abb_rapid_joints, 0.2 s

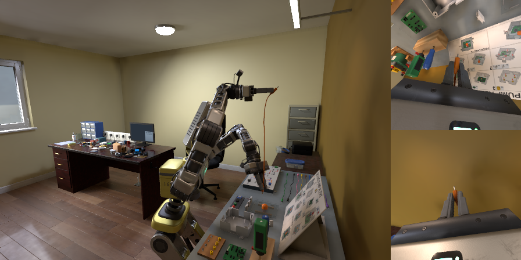R joints 153 17 -82 80 63 -85 -118, 418 -50 690, 100 -2 3, -2 -100 0, 10. L joints 125 22 -101 110 104 -53 33, 403 -64 235, 31 -46 -83, 83 56 0, 10. Torso joints 321. Base. Camera 286 -1004 671, -22 96 -17, 98 22 -2
T_ROB_R: MoveAbsJ [153.4,16.9,-82.3,79.8,63.0,-85.5,-117.6], vmax, fine, tool0;
T_ROB_R: g_MoveTo 10.3;
T_ROB_L: MoveAbsJ [125.1,22.0,-101.1,109.7,103.7,-52.8,33.2], vmax, fine, tool0;
T_ROB_L: g_MoveTo 10.4;
Set_torso [320.8];
Set_base [0.0,0.0,0.0];

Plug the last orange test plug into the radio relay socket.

T_ROB_R: MoveAbsJ [153.0,17.7,-82.0,81.3,63.4,-86.0,-116.4], vmax, fine, tool0;
T_ROB_R: g_MoveTo 0.0;
T_ROB_L: MoveAbsJ [125.0,22.5,-100.9,109.8,104.1,-53.2,32.1], vmax, fine, tool0;
T_ROB_L: g_MoveTo 0.0;
Set_base [-0.1,0.0,0.0];
